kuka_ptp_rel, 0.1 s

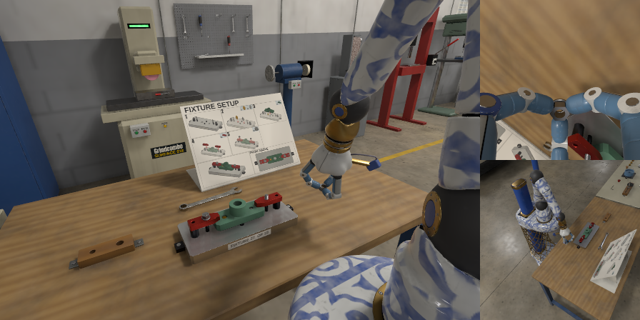R joints 47 15 29 138 -38 13 -88, 415 -134 95, 29 -12 -95, -21 96 -18, 16, tips 0 -16 132, 14 8 132, -14 7 132. Torso joints 581. Base. Camera -12 304 449, 82 -39 -41, -44 -90 -4

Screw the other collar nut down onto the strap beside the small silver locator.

PTP_REL {A1 1.25, A2 2.22, A3 4.95, A4 -2.90, A5 0.92, A6 5.32, A7 -7.76}
GRIP(1.0)
